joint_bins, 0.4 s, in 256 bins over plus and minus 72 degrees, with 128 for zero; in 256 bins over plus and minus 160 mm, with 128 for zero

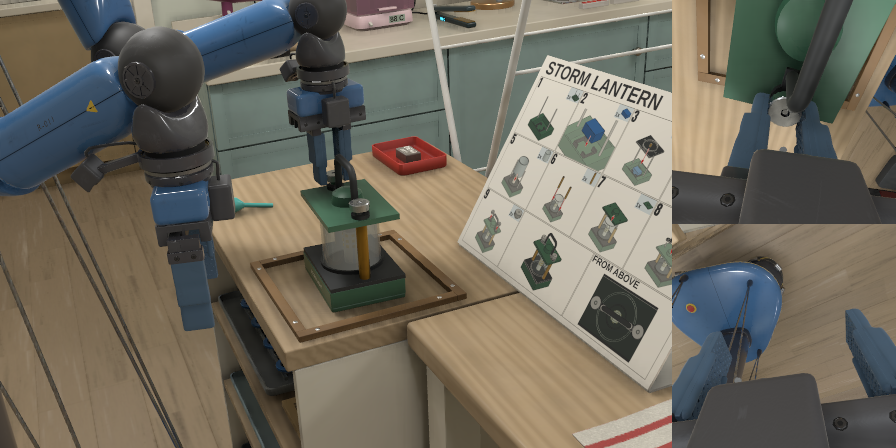R joints 27 -13 128 0 -114 -27, 312 -334 160, 1 0 -100, 0 -100 0, 94. L joints -28 16 92 0 -108 -46, 476 8 145, 0 0 -100, -96 -28 0, 24. Torso joints 841. Base. Camera 404 -1068 539, 6 91 -40, 99 -10 -8

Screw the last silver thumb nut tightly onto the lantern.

128 128 128 128 128 128 255 128 130 126 128 129 41 96 128 128 128 128
